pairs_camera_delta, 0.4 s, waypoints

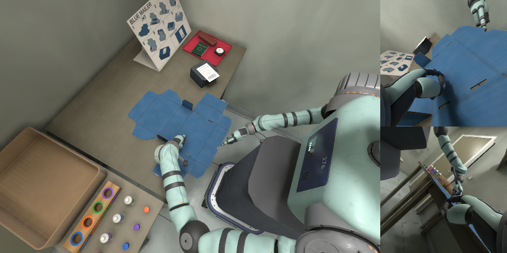R 203 81 923, -51 49 70, -80 1 -60, 0, tips 28 66 80, 24 92 102, 4 34 54. L -52 94 858, -3 39 92, -31 87 -38, 0, tips 28 -66 79, 24 -95 100, 4 -34 54. Base. Camera 1574, 5 -42 -91

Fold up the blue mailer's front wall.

R: position x=-17 y=-33 z=-30 rotation rx=+0.8 ry=+3.7 rz=-1.3 thumb thumb_x=+0 thumb_y=+1 thumb_z=-1 index index_x=+0 index_y=-1 index_z=+0 middle middle_x=+0 middle_y=-1 middle_z=+0 | L: position x=-1 y=+6 z=+7 rotation rx=-2.3 ry=-1.0 rz=+0.5 grip=+1 thumb thumb_x=+0 thumb_y=+0 thumb_z=+0 index index_x=-1 index_y=+13 index_z=+4 middle middle_x=+0 middle_y=-1 middle_z=+0 | base forward=+0 left=+0 turn_left=+0.0
